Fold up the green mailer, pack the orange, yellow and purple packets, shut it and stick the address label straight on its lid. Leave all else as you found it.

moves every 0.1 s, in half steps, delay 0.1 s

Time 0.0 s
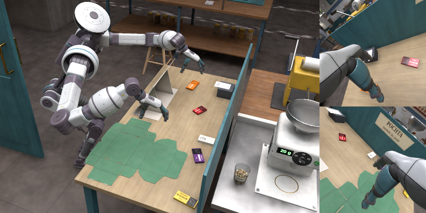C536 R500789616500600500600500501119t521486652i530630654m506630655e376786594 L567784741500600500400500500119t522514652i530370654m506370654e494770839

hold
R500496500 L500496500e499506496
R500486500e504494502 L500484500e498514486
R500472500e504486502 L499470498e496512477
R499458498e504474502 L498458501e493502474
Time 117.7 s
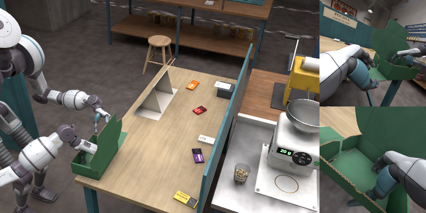C536 R417832565501600501600499491073t520511653i530605655m506605654e303808497 L418831627492550414412537530045t522474653i530409655m506409654e298831725

L489504504520494467500
L488502502520494467500
L491504504520494467500
L491504504518496468500
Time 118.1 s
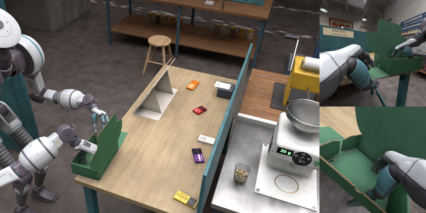C536 R417832565501600501600499491073t520511653i530605655m506605654e303808497 L416831628509562422421552533045t522474653i530409655m506409654e291830725

L491504505518496468500
L491504505520494467500
L491504505520494467500e464494496
L491504505520496467500e468492499
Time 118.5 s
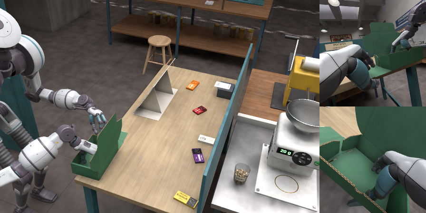C536 R417832565501600501600499491073t520511653i530605655m506605654e303808497 L415832630527568432434565538045t522475653i530409655m506409654e284828725

L491506505520496467500e471488507
L494506507520494467500
L494506507518494468500
L494504507518494468500
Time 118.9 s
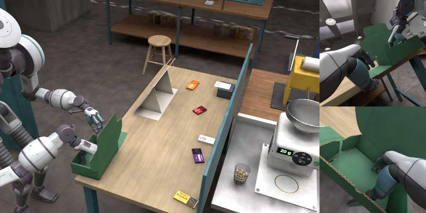C536 R417832565501600501600499491073t520511653i530605655m506605654e303808497 L414833632548567444451574547045t522474653i530409655m506409654e277825727

L494506507520494467500
L497504508520494467500e489482528
L497504508520496467500e485488512
L497504508519496465500
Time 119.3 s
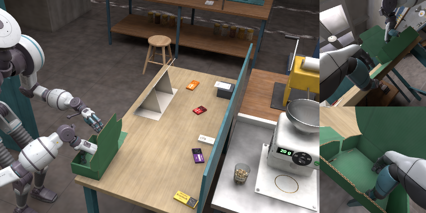C536 R417832565501600501600499491073t520512653i530605655m506605654e303808497 L413834634564562454465576554045t522475653i530409655m506409654e275822731

L497504510519494465500
L497504510520494467500e440520409
L497504510520496467500e449518410
L498506511520500469500
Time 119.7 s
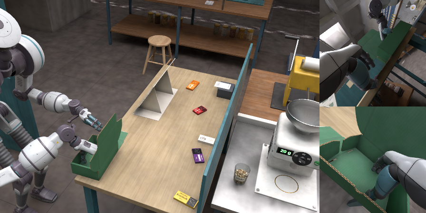C536 R417832565501600501600499491073t520512653i530605655m506605654e303808497 L413834636579550464481575564045t522475653i530409655m506409654e265824720

L500512517522506473500
L500514517524514478500
L501516519525520482500
L501516521526522484500
